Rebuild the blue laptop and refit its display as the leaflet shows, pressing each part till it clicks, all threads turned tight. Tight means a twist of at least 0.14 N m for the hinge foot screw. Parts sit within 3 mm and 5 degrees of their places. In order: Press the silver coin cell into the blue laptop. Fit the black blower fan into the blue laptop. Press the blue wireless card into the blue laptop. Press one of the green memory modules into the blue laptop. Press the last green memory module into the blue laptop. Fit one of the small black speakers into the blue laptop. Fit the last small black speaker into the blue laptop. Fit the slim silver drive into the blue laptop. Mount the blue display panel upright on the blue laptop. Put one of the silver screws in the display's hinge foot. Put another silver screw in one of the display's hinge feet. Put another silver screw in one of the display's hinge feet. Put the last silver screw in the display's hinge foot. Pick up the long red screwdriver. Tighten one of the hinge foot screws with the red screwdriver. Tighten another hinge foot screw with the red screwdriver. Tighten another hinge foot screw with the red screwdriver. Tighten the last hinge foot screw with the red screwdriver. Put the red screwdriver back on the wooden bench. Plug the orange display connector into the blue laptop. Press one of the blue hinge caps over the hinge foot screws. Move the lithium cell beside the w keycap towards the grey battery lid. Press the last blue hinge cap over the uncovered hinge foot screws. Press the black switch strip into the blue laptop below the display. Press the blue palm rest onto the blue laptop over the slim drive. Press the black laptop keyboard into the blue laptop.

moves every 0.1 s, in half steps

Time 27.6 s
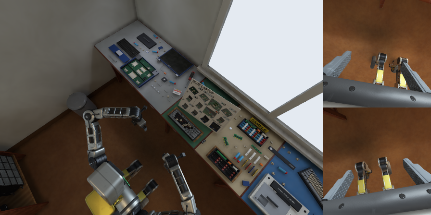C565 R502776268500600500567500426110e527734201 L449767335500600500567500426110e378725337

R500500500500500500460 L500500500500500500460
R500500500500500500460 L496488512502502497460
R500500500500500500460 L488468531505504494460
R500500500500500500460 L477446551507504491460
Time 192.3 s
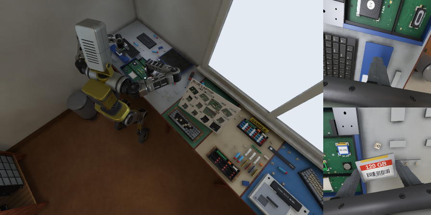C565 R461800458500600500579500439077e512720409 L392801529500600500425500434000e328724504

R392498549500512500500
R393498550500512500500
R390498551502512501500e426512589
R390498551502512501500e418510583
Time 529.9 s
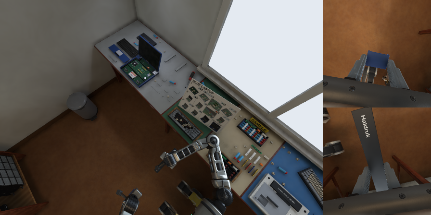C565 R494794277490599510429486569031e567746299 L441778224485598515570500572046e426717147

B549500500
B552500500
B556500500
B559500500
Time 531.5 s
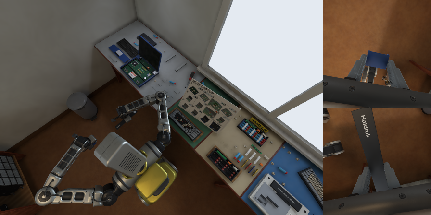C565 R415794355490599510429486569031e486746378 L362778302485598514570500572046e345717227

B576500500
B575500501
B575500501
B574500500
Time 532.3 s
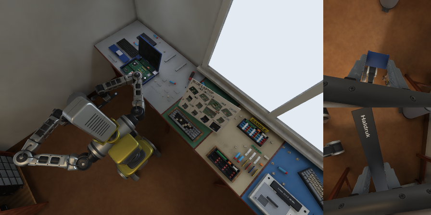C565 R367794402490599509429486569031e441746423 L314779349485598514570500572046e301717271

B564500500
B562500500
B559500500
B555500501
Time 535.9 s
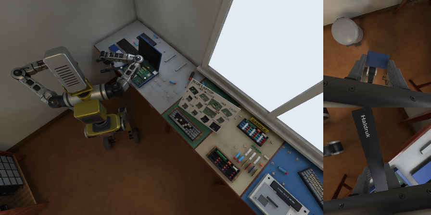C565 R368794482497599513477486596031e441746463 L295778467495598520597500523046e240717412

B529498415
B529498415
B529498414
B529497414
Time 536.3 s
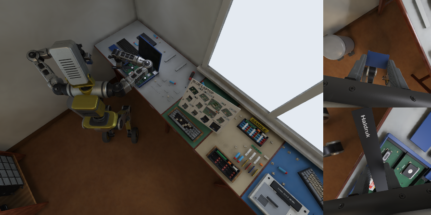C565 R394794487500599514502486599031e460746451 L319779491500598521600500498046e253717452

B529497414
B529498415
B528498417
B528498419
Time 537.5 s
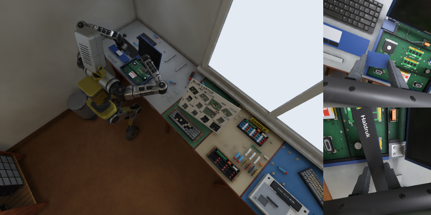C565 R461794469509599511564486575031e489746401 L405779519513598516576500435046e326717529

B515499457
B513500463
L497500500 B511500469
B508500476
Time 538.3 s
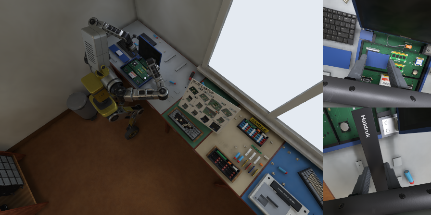C565 R472794461510599509574486566031e490746388 L423779518515598514567500425046e349717539

hold
hold
hold
R503504474500504500500 L525510482
R506508448500508500500 L553522463
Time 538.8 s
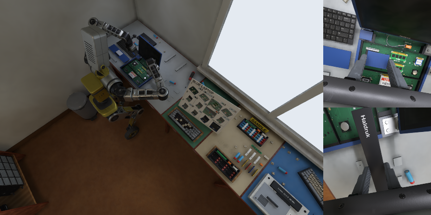C565 R472795459510599509574486565031e490746386 L424779516516598514567500426046e351717539

R510512423500512500500 L575530445
R510514413500514500500 L586534438e606502467
R510514411500516500500 L591538434e609504456
R511512416499514502500 L594538434
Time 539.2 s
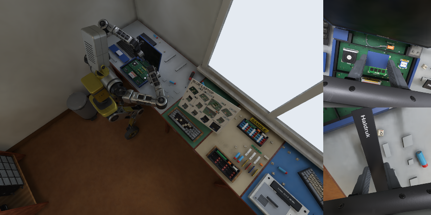C565 R474797444511599509580486559031e487748367 L440785506515598514567501426046e373718532

R508510432499510502500 L594538434
R505508453500508500500 L592538433
R503504474 L591540434
L583542441e578536432
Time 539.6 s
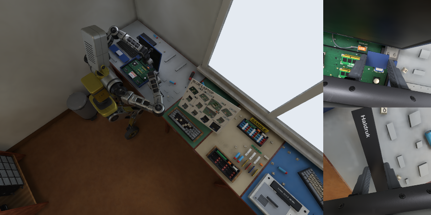C565 R475799430512599508584486552031e483748355 L462795490515598514567501426046e394724519

L557550461e551534452
L527552483e527530476
L507534498
L502512501
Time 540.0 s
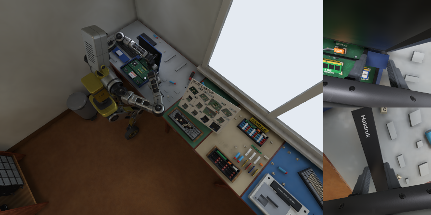C565 R475799430512599508584486553031e483748355 L470804484515598514567500425046e402730512

hold
hold
L497512500
L497522500
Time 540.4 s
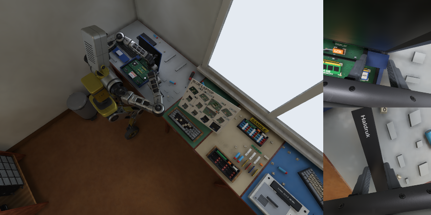C565 R475799430512599508584486553031e483748355 L469806484515598514567500426046e402731512

L499524502
L500518500
L500516500
L500514500
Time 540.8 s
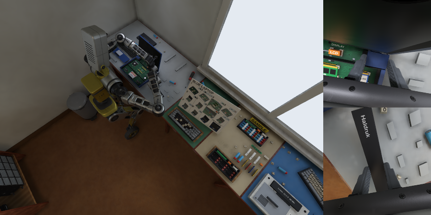C565 R475799430512599508584486553031e483748355 L469810484516598514567500426046e402733512

L500514500
L500520500
L500524500
L500530500
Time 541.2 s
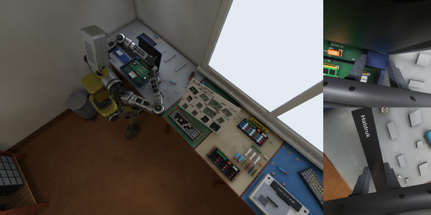C565 R475799430512599508584486553031e483748355 L469810484516598514567500426046e403734512

L499534502499500502500
L499540502
hold
L499540502
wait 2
L499530502
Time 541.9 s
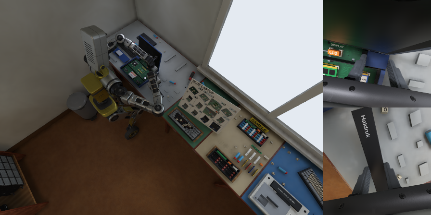C565 R475799430512599508584486553031e483748355 L470810484516598515567500426046e403734512

L499518502
L499508502
L499498502
L500496500e500490497
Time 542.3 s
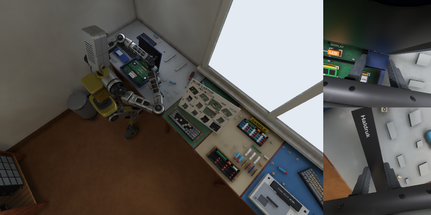C565 R475799430512599508584486553031e483748355 L470810484516598514567500426046e402734513

hold
hold
hold
hold
L499498502500500500510
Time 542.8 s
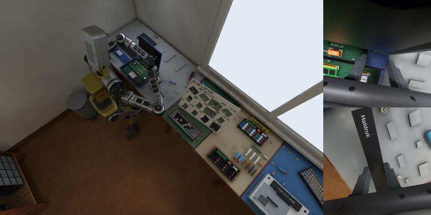C565 R475799431512599508584486553031e483748355 L470810484516598514567500425046e402733512

L499498502500500500507
hold
hold
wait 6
L500498500
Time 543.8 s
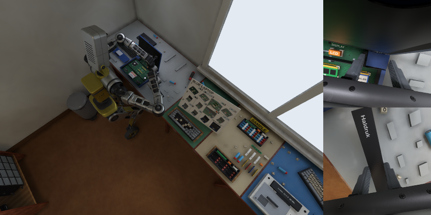C565 R475799430512599508584486553031e483748355 L469810484516598514567500425053e402733512

L500484500
L497468500500500500536
L481458508499508502500
L457458519498518503500
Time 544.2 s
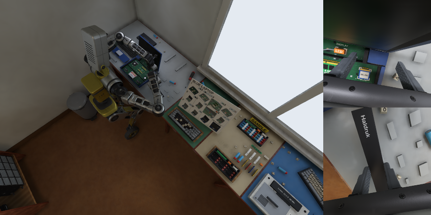C565 R475799430512599508584486553031e483748355 L468804485515598513565500424089e400730514

L430470533498528503500
R498500506 L408486544498534503500e421480573
R490500528 L402494555498542506500e409484573
R482500555500498500500 L404496562497546507500e404494566
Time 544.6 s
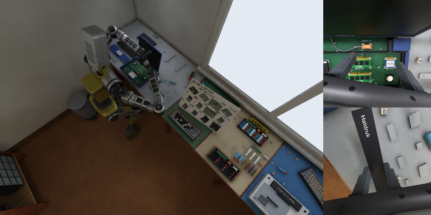C565 R474799433512599508584486552031e484748358 L450800494516598508544500410089e384725528

R471500582498494499500 L406498566497546507500e397502561
R464498599500492500500 L405498568499546507500e394506553
R459498608500492500500 L404498569499544507500e392510542
R461500610500494500500 L404498569499544507500e387512533
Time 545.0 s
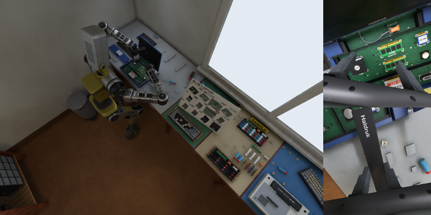C565 R468799450511599508582486556031e490749382 L432799506513599502516500401089e361726540

R461500610500494500500 L405496570499544507500e386514524
R459500608503492500500 L405496570499544507500e389518514
R459500608503492500500 L405496570502544507500e391522505
R461500610500494500500 L405498570502546507500e393524496
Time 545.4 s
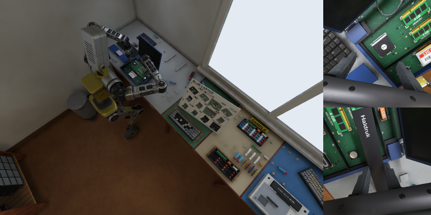C565 R459799476511599508578486561031e487749408 L409798523508600498480500402089e336730543

R461498610500494500500 L405496570502546507500e399526489
R461498610503492500500 L404496572502544507500e403528481
R461498607503492500500 L404496572503544505500e408528475
R464504599503492500500 L407496572505544507500
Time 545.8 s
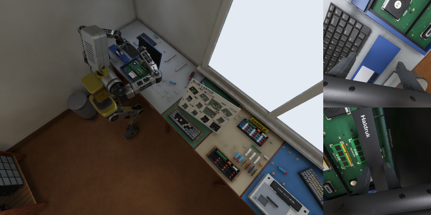C565 R451799496510599509576487564031e476748430 L391797536504600497452500412089e315736539

R476524568 L415496565505540507500
R491542534 L428496555503536505500
R498532512 L446496542503528502500
R500512503 L463498530503518502500
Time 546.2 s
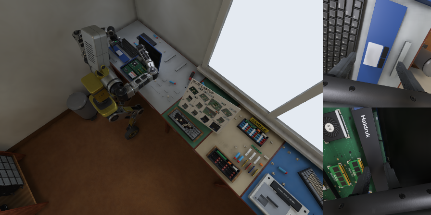C565 R446804509510599510574486566031e470751438 L374796549501600499430500429089e302742533

L482500516
L495500506502502501500
hold
hold
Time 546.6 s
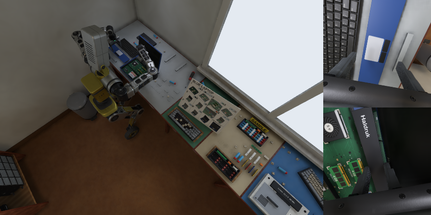C565 R446805509510599510574486566031e470751437 L371796552500600500426500433089e301743533

R498512499497500500500 L502530501
R498522499 L500560503500502500500
R498524499 L500572503
R500516500 L502562501
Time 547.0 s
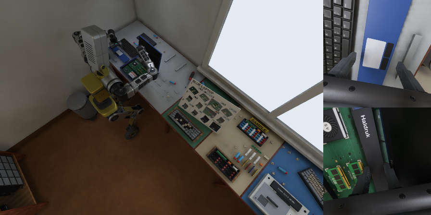C565 R446809509510599509574487566031e470753438 L371808552500600500425500434089e301744533

R502514501 L502548501
R500512500e500498500 L500532500
L500516500
hold
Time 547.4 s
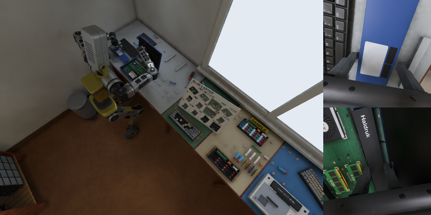C565 R446810509510599509574487566031e470753438 L371814552500600500425500434089e303744534

hold
R500502500500498500510 L500498500500500500460
R500502500500498500507 L500498500500500500460
L500500500500500500460
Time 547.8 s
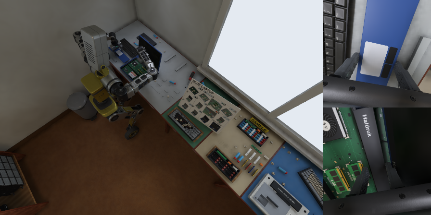C565 R446810508509599508573488567037e470753438 L371814552500600500425500434077e303745534

R503502502501500498500 L500500500500500500490
L500500500500500500490
L500500500500500500490
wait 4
R502498501
R502490501
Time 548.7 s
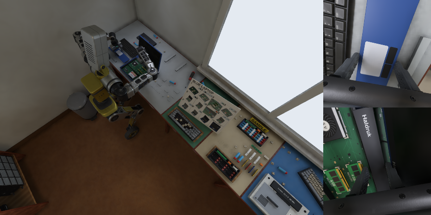C565 R446810509510599509573487567038e470753438 L371814552500600500425500434077e302745534

R503482502
R503484502
hold
R505490504501500498463
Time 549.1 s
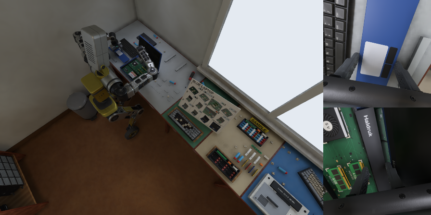C565 R446809508509599508573488567037e470753438 L371814552500600500425500434077e302745534

hold
R500498500501500498500
hold
hold
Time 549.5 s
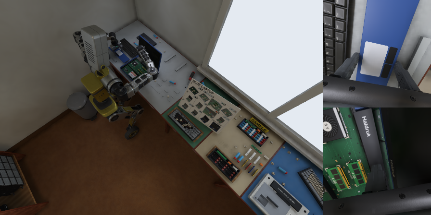C565 R446808509510599509573487567000e470752438 L371814552500600500425500434077e302745534

R500500500
R500504500
R500508500
R500510500
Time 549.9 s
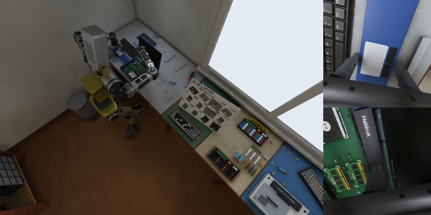C565 R446809509510599509573486566000e470753438 L371814552500600500425500434077e302745534

hold
hold
hold
R500508500 L500488500
R500514500 L502476501
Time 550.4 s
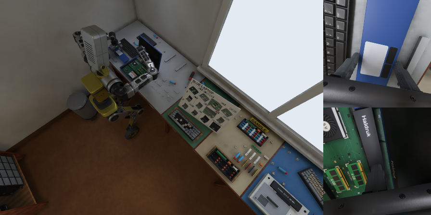C565 R446809509510599509573486566000e470753438 L371813552500600500425500434077e302744534

R500520500 L502462501
R500526500 L500454500
R500530500 L502454501
R500536500 L502462501
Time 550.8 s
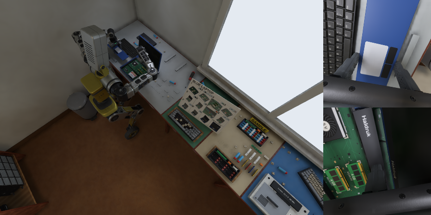C565 R446809509510599509573486566000e470753438 L371803552500600500425500434077e301744533

L500478503
hold
R500528500
R500520500
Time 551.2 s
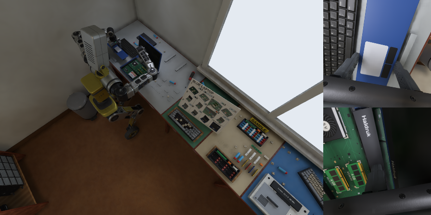C565 R446809509510599509573486566000e470753438 L370801552500600500425500434077e301744533

R500512500
R500504500
hold
hold
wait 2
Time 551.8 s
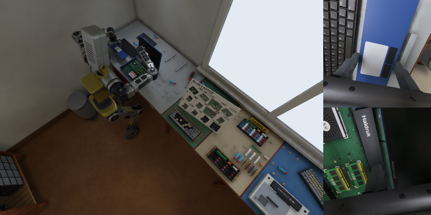C565 R446809509510599509573487566000e470753438 L371801552500600500425500434077e301744533

R499488502 L516500474
R500474497 L531500448
R507460478 L546498424e535482517
R516460454 L555498408e550472524
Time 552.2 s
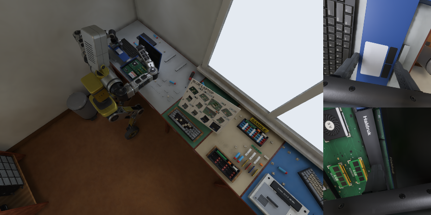C565 R447805507510599509573487567000e471751436 L377801542500600500425500433077e305742535

R529474426 L559496401e563466527
R538490405e556494417 L558498398
R551498398e557492400 L558498398
R562498403 L558498398
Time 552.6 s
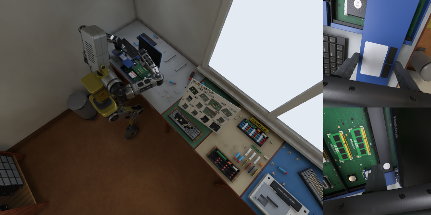C565 R453801491510599509573486566000e483749420 L388801524500600501425500434077e321734541

R577500416 L560498399
R587500429 L560498399
R591500437 L558498398
R588498445 L560498399e629474483
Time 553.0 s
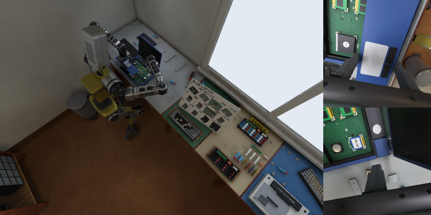C565 R472801473510599509573486566000e489749399 L402800499499600501425500434077e347728543

R575498455 L560500402e630478468
R555498467 L555504408e618486461
R529500482 L537522435
L519538467
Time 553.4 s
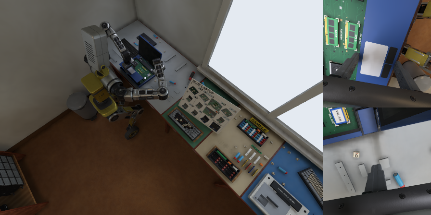C565 R485800465510599509573487567000e490749389 L413802481499600501425500434077e372725536

L507530491
hold
hold
L499500502
hold
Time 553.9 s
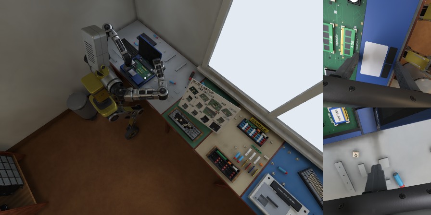C565 R485800465510599509573487567000e490749389 L414806480500600500425500434077e374728535

hold
L502510501
L503520502500498500500
L503520502
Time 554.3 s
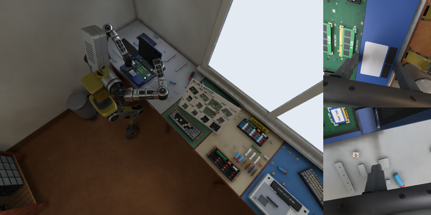C565 R485800465510599509573487567000e490749389 L414809480500600500426500433077e375729535

L503514500
L501510498
L500510500
hold
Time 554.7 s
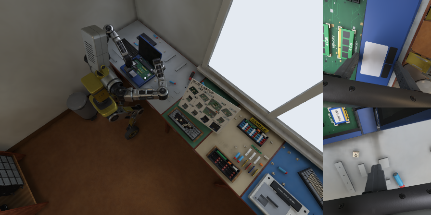C565 R485800465510599509573487567000e490749389 L414810480500600500426500433077e375731535

L500504500500500500510
L500504500500500500505
hold
hold
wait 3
